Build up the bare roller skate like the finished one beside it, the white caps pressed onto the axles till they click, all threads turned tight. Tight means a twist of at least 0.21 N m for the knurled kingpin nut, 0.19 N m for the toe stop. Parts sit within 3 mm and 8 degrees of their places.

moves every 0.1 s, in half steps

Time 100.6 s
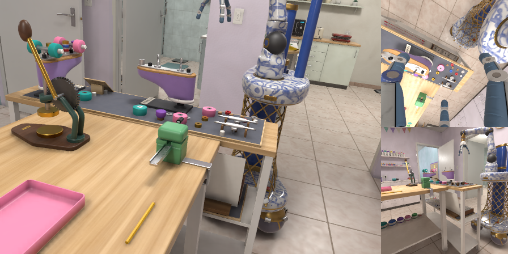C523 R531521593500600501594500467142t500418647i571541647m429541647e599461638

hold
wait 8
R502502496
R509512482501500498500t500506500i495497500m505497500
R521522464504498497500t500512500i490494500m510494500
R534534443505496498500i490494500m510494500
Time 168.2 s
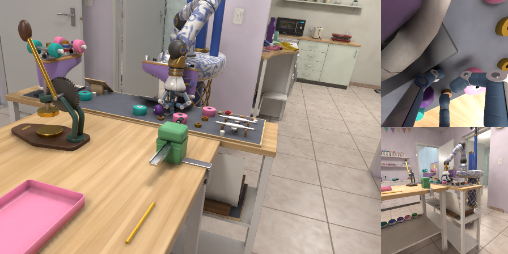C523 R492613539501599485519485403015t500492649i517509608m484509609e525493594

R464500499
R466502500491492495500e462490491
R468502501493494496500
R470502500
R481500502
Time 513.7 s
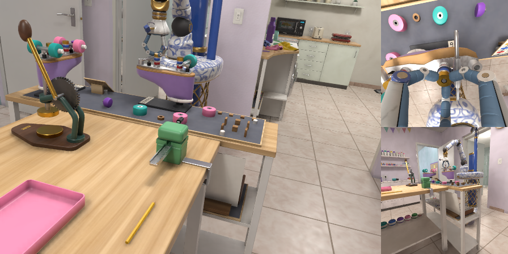C523 R471563572500600500443500582021t500480633i517508632m487511633e482461642

R501500498500506500500
hold
R500500500501504498500
R500500500501506498500
R501500498500506500500i475493482m516476477
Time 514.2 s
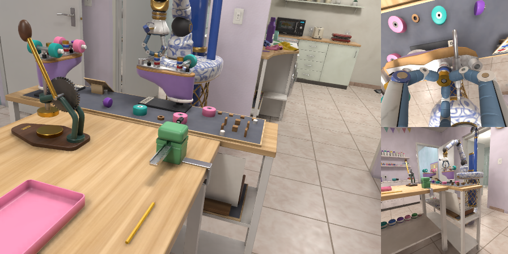C523 R471563572500600500446500584021t500480633i517508632m487511633e482461642

R501500498500506500500
R501500498500510500500
R501500498500510500500
R501500498500510500500
R501500498500512500500
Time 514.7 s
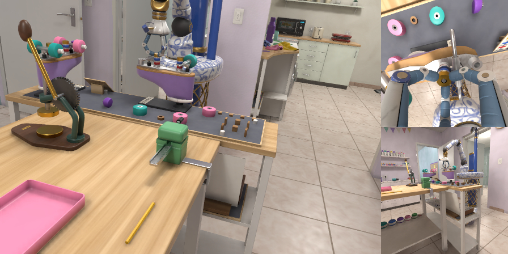C523 R471563572500600500450500587021t500480633i517508632m486510633e483461642

R500500500500512500500
R500500500500510500500
R501500498500510500500
R501500498500512500500i474494482m515476477
R500500500500510500500
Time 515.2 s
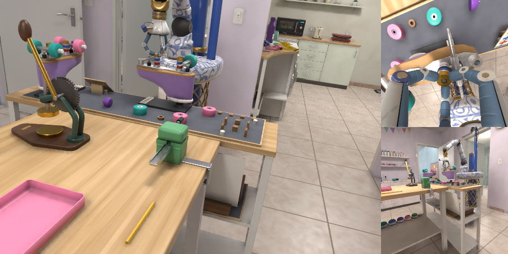C523 R471563572500600500457500590021t500480633i517508632m486510633e483461642

R500500500500510500500
R500500500502512501500m518481479
R498500499500512500500
R498500499500510500500i473494481m518482480
R500500500500510500500i473493480m520489483
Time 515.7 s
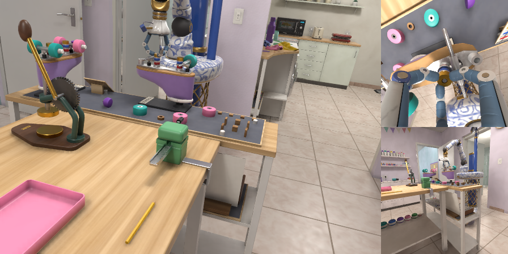C523 R471563572499600500464500593021t500481632i517508633m482500631e483461642

R500500500501510498500
R497500501501510498500m520490483
R497500501500512500500
R499500502500518500500m521491483
R500500500500496500500
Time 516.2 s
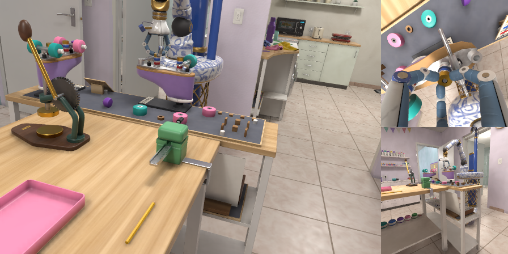C523 R471563572500600500473500596021t500481632i518508633m483501631e483461642

Ri473493480m521492483
hold
R499500502i474491480m523493483
hold
Rt501517486i473490478m525494482
R499500502500504500500
R499500502500506500500
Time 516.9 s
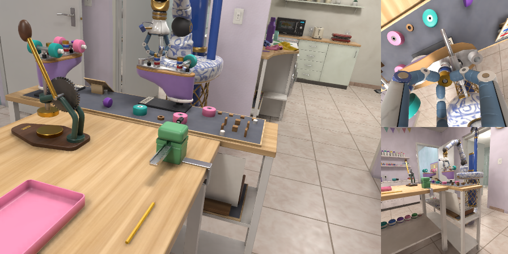C523 R471563572500600501468499595021t500482632i517509633m482502631e483461641

R499500502500508500500i472489477m526495482
R499500502500508500500i473489478
R499500502500510500500
R499500502500510500500m526496482
R499500502498510499500
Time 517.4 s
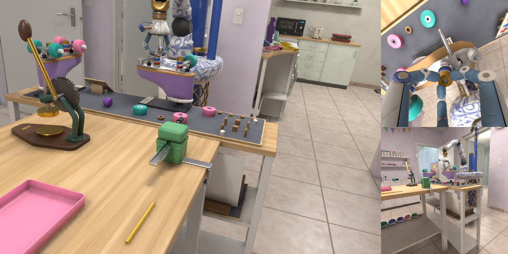C523 R471563572500600501474499597021t500482632i518509633m483503632e484461641

R498500504498510499500
R498500504500510500500
R496500503500510500500t500516487i472489477m526496482
R496500503500510500500
R498500504498510499500
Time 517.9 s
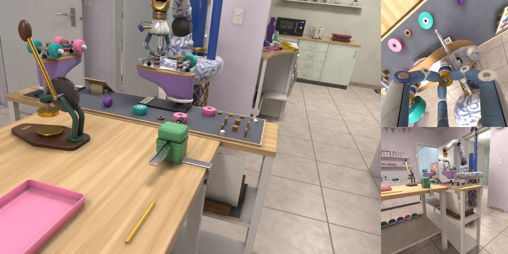C523 R472563572500600501481499598021t500482632i519509633m484504632e484461641

R496500503498510499500t500515487m526497482
R496500503500510500500
R496500503500510500500
R496500503499510497500
R496500503499510497500
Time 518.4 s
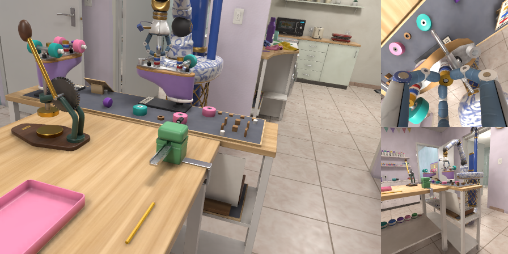C523 R472563571500600501488499599021t500482632i520508633m485505632e484461641

R496500503500512500500t500514488i470490476m525496482
R495500504500510500500
R495500504498510499500
R497500505499510497500
R498500504499512497500t501513489i469491475m526495482
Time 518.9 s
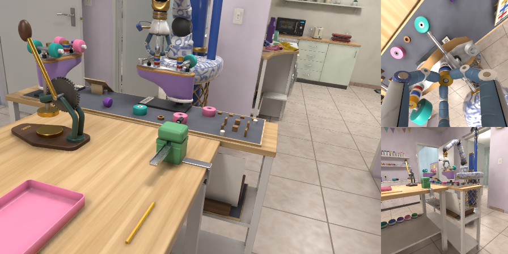C523 R472563571500600501496499600021t500482632i521507633m485507632e484461641

R496500503500518500500
R498500504500524500500e517500498
R497502505498526499500e535500493
R497502505498524499500t501512491i468494474e545500492
R498502504500524500500e549504487
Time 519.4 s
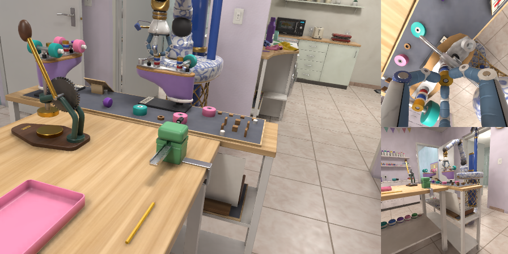C523 R471563571500600500516500599022t500483631i522505633m485509632e491461640

R498500504500522500500e541506490
Rt501511493i467496474m525490481
hold
Rt501510493i466497473
hold
R499500502500500500500t501510493i465498472m524489480
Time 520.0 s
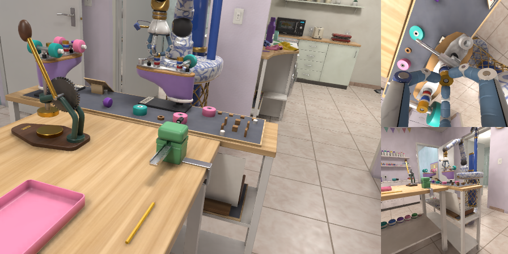C523 R471563571500600500524500597022t500483630i522504633m486511633e496462638

hold
Rt501509494i465499472m524488481
Rt501509494
R500500500500500500500t501509494
Rt501509494i464499471
Rt501509494m524488481
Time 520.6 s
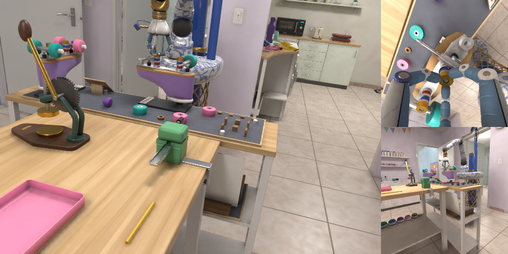C523 R471563571501600500523500597022t500484630i521505633m486511633e496462638

Rt501509494
Rt501507496i469495475m520490486
Rt500503498i487497493m509496495
Rt500499500i501500500m501500500
Rt500499500i501501500m499500500
Rt500498500i502502500m498501500
Rt500497500i502502500m498501500
Rt500497500i502502500m498501500
Rm498501500
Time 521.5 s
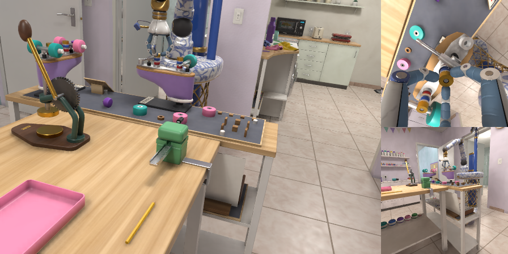C523 R471563571500600500524500597028t500480631i525506633m483513633e496462638

R499498502500496500500t500498501i498502500m497500500
R498500504500464500500i497503500
R499500506500422500500i496503500m498499500
R500500504500402500500t500499501i497503499
R499500502499398502500t500499501
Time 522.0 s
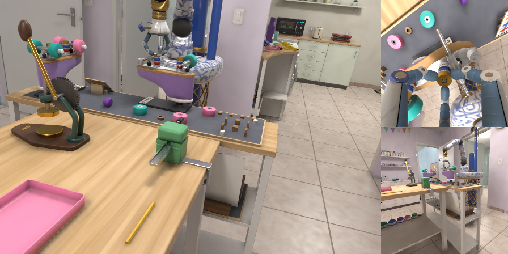C523 R471563572500600501465500594030t500478632i521510633m480512633e494461639

R500500500499396502500
R499498502500396500500m500499499
R500498500498396499500
R498500499498402499500
R498500499500436500500
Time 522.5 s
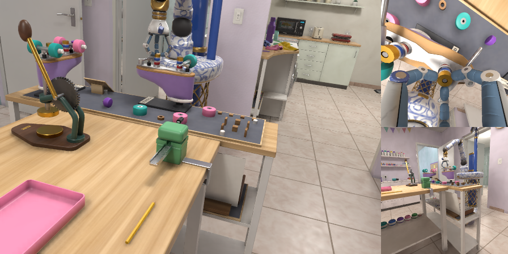C523 R471563572500600500404500527029t500477632i520511632m481511632e491461640

hold
hold
hold
R500500500500512500500t500505500i496498500m504498500
R500500500500520500500
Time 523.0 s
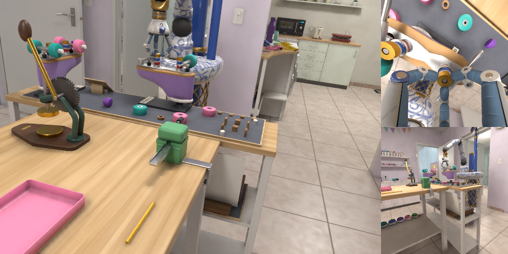C523 R471563572500600500404500528026t500480633i519510632m482511632e491461640

R500500500500518500500i496498500
R499500502500512500500t500499500i499500500m500499500
R499500502500508500500t500507495i489494493m510494493
R500500500500508500500t500514490i480489484m519489485
R500500500500508500500t500517488i477488481m521488482
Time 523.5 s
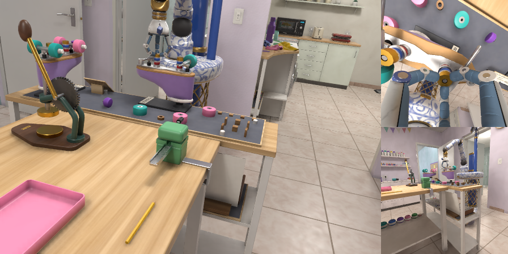C523 R471563572500600500408500538021t500481632i517509632m485509631e491461640

R500498500500508500500i478488481
R500498500500508500500t500518487i475487479m522487481
R498498499500508500500t500519486i474486477m522486479
R498498499500508500500m522486480
R498498499500508500500
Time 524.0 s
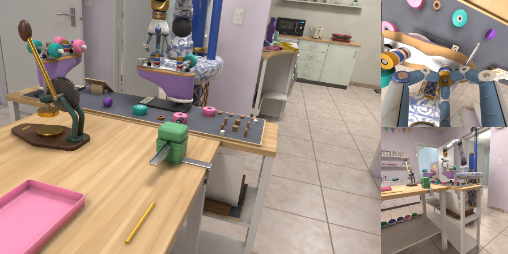C523 R471563572500600500410500545021t500481632i518509632m486510631e491461640

R498498499500508500500
R498498499500508500500
R498498499500508500500m520485480
hold
R498498499502504501500
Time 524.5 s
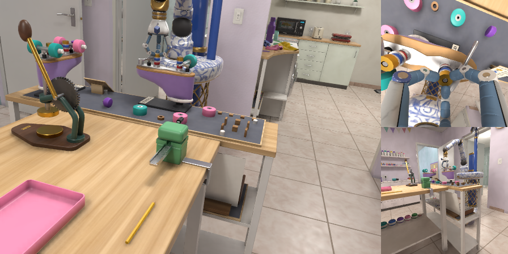C523 R471563572501600500413501549021t500481632i519508632m487510632e491461640

R498498499502504501500
R498498499500506500500
hold
Ri472488476m519484480
R498498499500506500500
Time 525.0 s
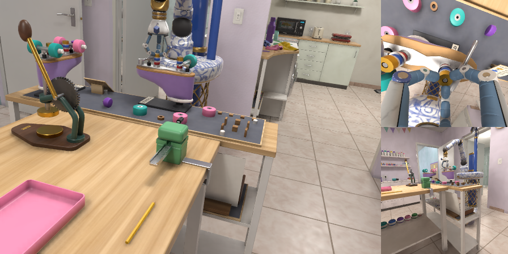C523 R471563572501600500414501550021t500481632i519508632m487510632e491461640

hold
R498498499502506501500
hold
R498498499500504500500i472489476m518482480
R498498499500506500500
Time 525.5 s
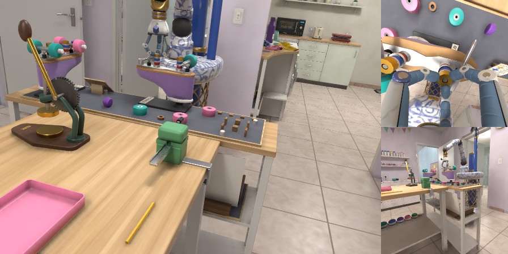C523 R471563572501600500415501553021t500481632i519508632m487510632e491461640

hold
R498498499500506500500
hold
R498498499502506501500
R498498499502506501500
